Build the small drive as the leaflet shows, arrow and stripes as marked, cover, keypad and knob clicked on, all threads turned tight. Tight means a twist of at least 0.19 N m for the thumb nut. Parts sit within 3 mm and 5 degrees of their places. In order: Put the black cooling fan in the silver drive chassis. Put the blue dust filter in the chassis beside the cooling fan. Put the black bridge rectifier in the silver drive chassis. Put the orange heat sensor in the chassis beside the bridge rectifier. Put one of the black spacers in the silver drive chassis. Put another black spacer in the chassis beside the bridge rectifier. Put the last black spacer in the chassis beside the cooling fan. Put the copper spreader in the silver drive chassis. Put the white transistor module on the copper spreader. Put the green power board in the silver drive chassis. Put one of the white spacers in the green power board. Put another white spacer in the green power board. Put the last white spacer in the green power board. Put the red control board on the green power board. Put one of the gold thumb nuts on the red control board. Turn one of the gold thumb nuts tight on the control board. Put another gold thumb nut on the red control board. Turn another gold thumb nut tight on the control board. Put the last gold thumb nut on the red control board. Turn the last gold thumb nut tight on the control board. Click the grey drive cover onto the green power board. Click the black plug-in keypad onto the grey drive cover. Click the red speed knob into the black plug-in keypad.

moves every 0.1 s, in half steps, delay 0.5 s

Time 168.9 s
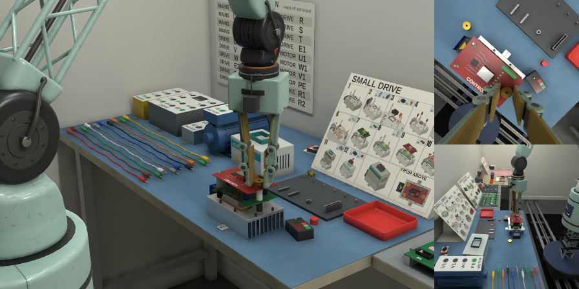C520 R521649605500600500596500470029e488457568

R500500500500420500500
R500500500500420500500
R500500500500422500500
R500500500500422500500
R502500499500422500500
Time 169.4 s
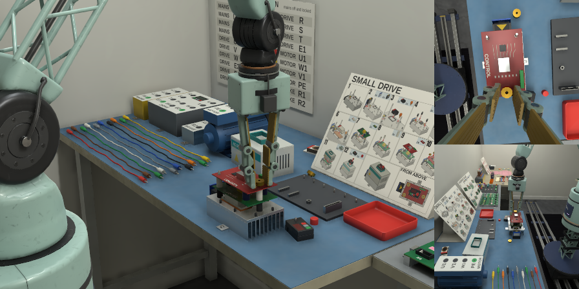C520 R521649605500600500590500544029e488457568

R502500499500422500500
R500500500500422500500
R498500501500442500500
R500500500500474500486
hold
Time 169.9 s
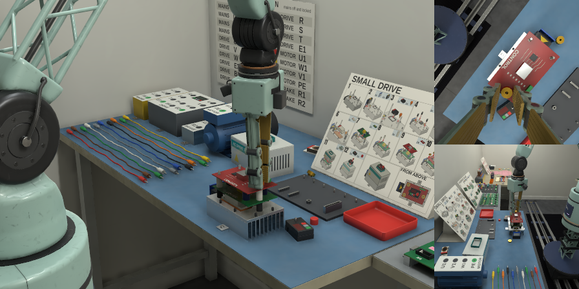C520 R521649605500600500528500596029e487457568

hold
hold
hold
hold
hold
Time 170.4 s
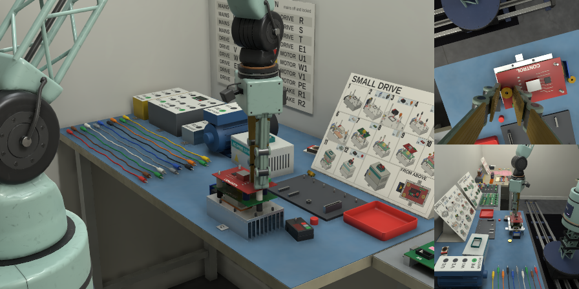C520 R521649605500600500479500598030e487457568

R499500498500522500490
R499500498500554500500
R499500498500574500500
R499500498500580500500
R499500498500580500500
R500500500500580500500
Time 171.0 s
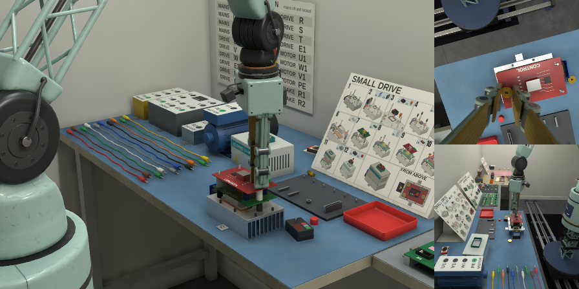C520 R521649605500600500479500598023e487457568

R500500500500580500500
R500500500500580500500
R500500500500578500500
R500500500500578500500
R500500500502578499500
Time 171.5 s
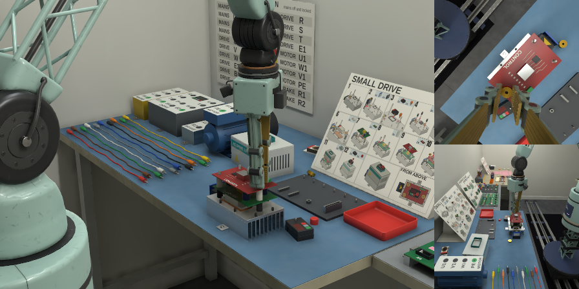C520 R521649605500600500549500587023e488457568

R500500500500580500500
R500500500500580500500
R500500500500578500500
R500500500500580500500
R500500500500582500500
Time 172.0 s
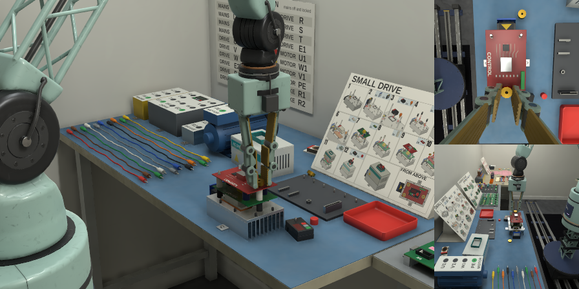C520 R521649605500600500595500530023e488457568

R500500500500582500500
R500500500500582500500
R500500500500580500500
R500500500500580500500
R500500500500582500500
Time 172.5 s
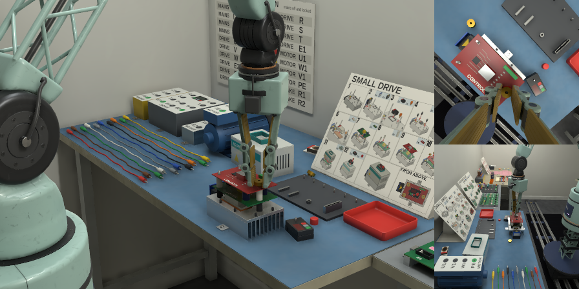C520 R521649605500600500593500462023e488457568

R502500499500582500500
R502500499500582500500
R500500500500582500500
R500500500500582500500
R500500500500582500500
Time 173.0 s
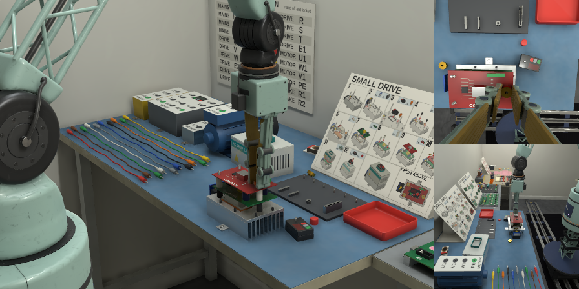C520 R521649605500600500532500405023e488457568

R502500499500580500500
R502500499500578500500
R500500500500578500500
R500500500500578500500
R500500500500580500500
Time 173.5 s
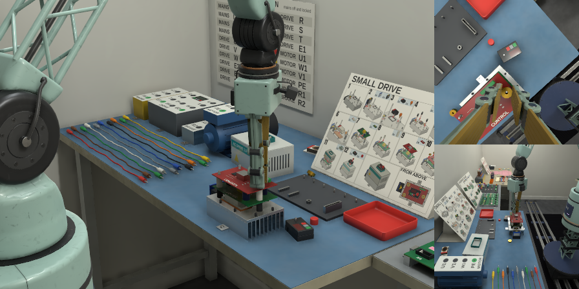C520 R521649605500600500462500407022e488457568

R502500499500580500500
R502500499500578500500
R500500500500578500500
R500500500500578500500
R500500500500578500500
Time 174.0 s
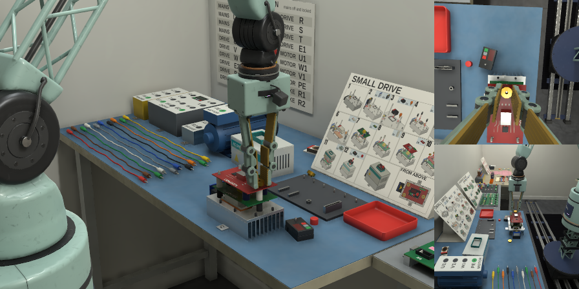C520 R521649605500600500406500466022e488457568

R502500499500554500500
R500500500500522500500
hold
hold
R500500500500500500510
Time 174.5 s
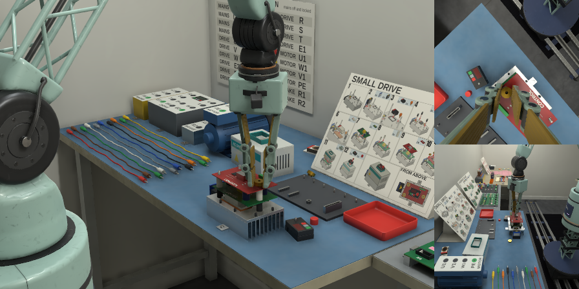C520 R521649605500600500408500539022e488457568

R502500499500500500507
hold
R500500500
R498500501500490500500
R500500500500460500500
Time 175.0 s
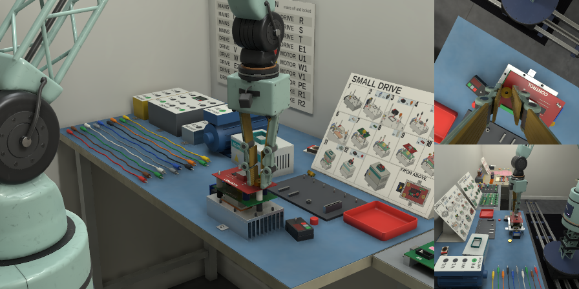C520 R521649605500600500416500555022e488457568

R500500500500432500500
R500498500500422500500
R500498500500422500500
R500500500500422500500
R500502500500420500500
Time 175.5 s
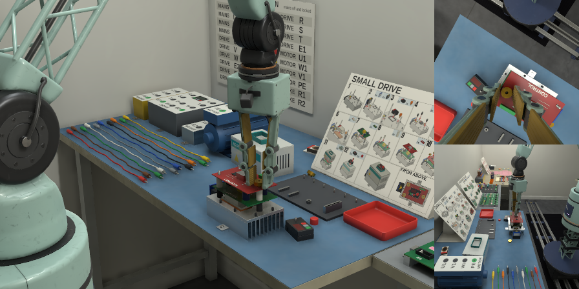C520 R521649605500600500413500549030e488457568

R500500500500420500500
R500500500500422500500
R500500500500422500500
R500500500500422500500
R500500500500420500500
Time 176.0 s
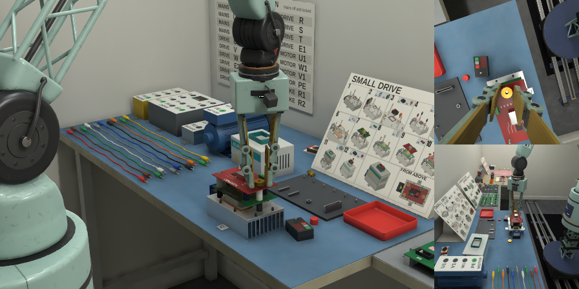C520 R521649605500600500403500477029e488457568

R500500500500420500500
R500500500500418500500
R499500498500418500500
R500500500500418500500
R500500500500418500500
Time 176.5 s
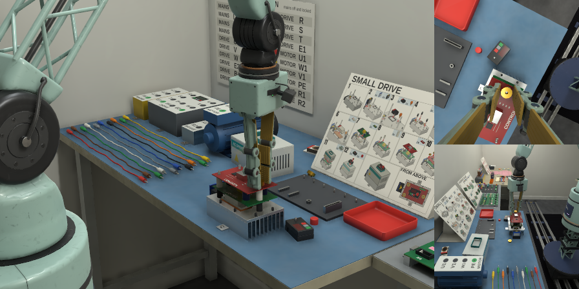C520 R521649605500600500445500416029e488457568

R500500500500418500500
R500500500500420500500
R500500500500420500500
R500500500500418500500
R500500500500418500500
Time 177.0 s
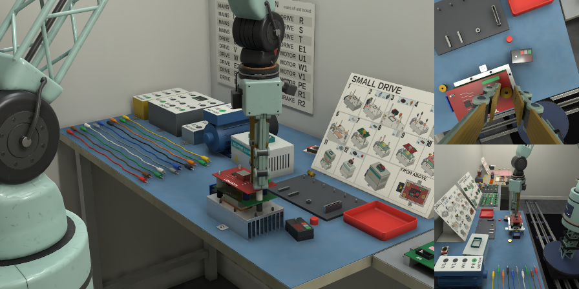C520 R521649605500600500520500402029e488457568

R500500500500418500500
R500500500500418500500
R500500500500420500500
R500500500500422500500
R500500500500422500500
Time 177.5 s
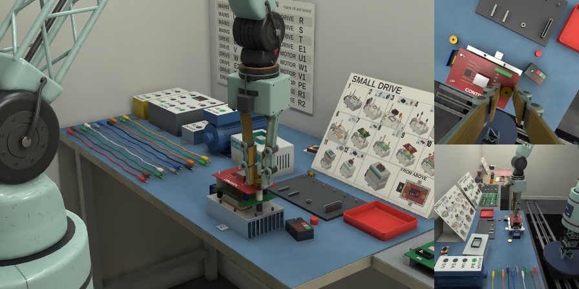C520 R521649605500600500587500452029e488457568

R500500500500422500500
R500500500500422500500
R500500500500422500500
R500500500500422500500
R500500500502422499500
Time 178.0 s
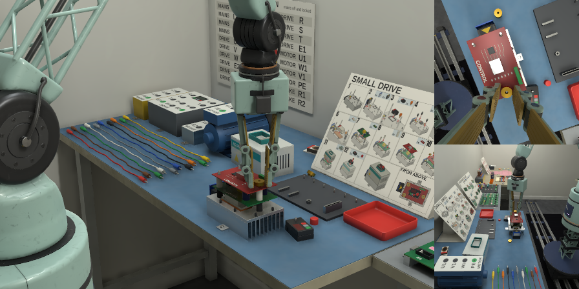C520 R521649605500600500597500526029e488457568

R500500500502422499500
R500500500500422500500
R500500500500420500500
R500500500500420500500
R500500500500434500500
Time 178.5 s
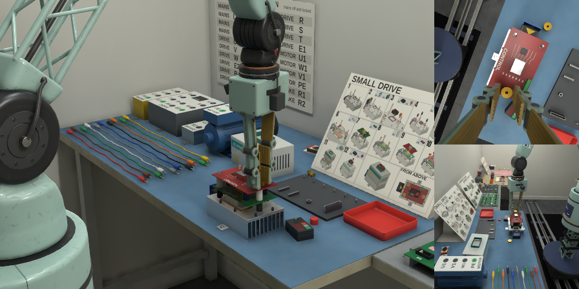C520 R521649605500600500553500585029e488457568

R500500500500466500500
R500500500500492500486
hold
hold
hold
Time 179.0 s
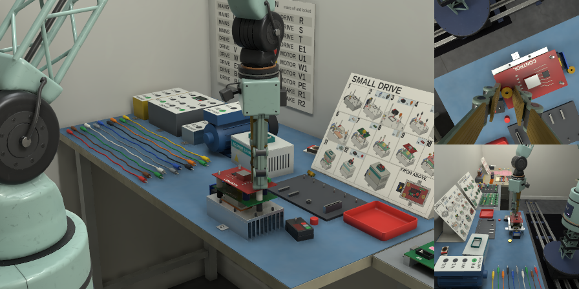C520 R521649605500600500483500599029e488457568

hold
hold
R500500500500512500490
R500500500500542500500
R500500500500568500500
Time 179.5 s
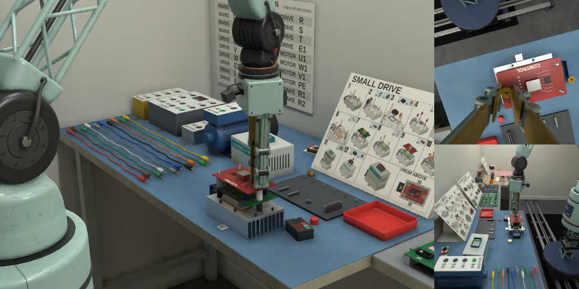C520 R521649605500600500479500598022e488457568

R500500500500578500500
R500500500500580500500
R500500500500578500500
R500500500500578500500
R500500500500578500500
R500500500500578500500
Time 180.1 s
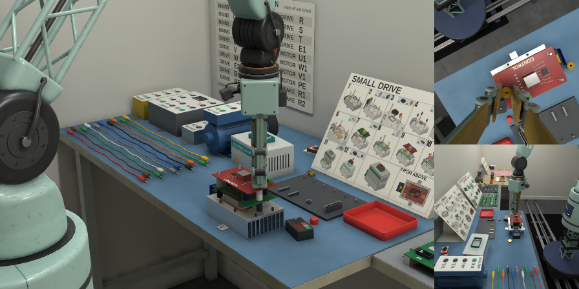C520 R521649605500600500508500600022e488457568

R500500500500578500500
R500500500500580500500
R500500500500580500500
R500500500500580500500
R500500500500582500500
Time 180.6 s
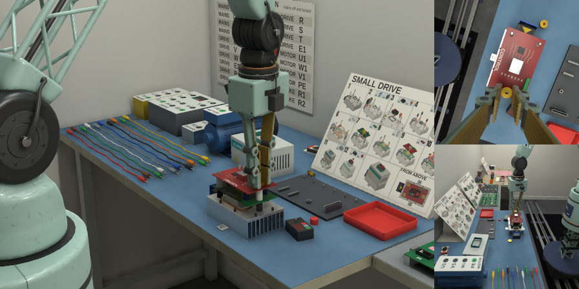C520 R521649605500600500574500567022e488457568

R500500500500582500500
R500500500500582500500
R500500500500582500500
R500500500500580500500
R500500500500580500500
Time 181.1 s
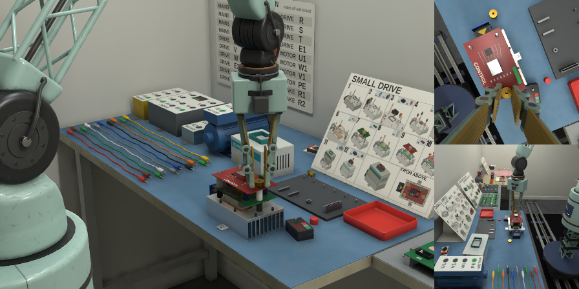C520 R521649605500600500600500497022e488457568

R500500500500582500500
R500500500500582500500
R500500500500582500500
R500500500500582500500
R500500500500582500500
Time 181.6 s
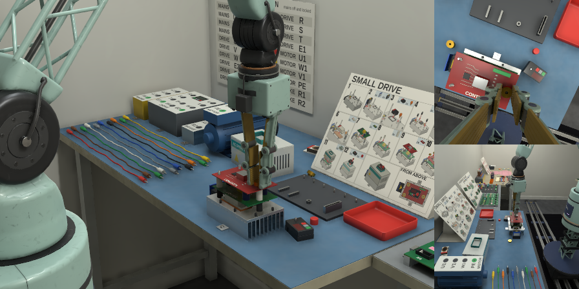C520 R521649605500600500568500427022e488457568

R502500499500582500500
R502500499500582500500
R500500500500582500500
R500500500500580500500
R500500500500580500500
